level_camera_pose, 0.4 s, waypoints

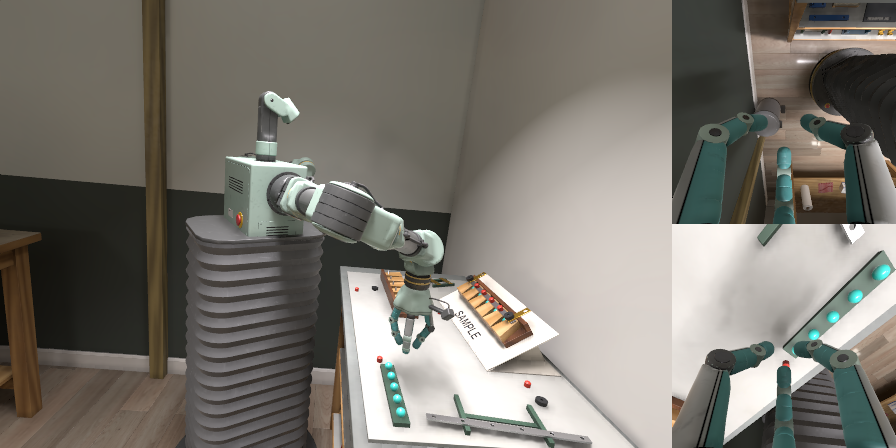R 214 451 803, -1 100 1, -98 -1 -21, 27, tips 0 -22 147, 19 11 147, -19 11 146. L -126 348 1651, 0 100 0, 51 0 -86, 44, tips 0 30 147, 25 -15 146, -26 -15 147. Base. Camera 547, 2 21 98, 100 -9 0
R553613451499600501402499479027t500500500i500500500m500500500 L468587663500600500551500414044t500500500i500500500m500500500 B500500500

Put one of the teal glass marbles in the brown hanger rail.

R544616412500600500402500478027 L469587663500600500551500414044t500500499
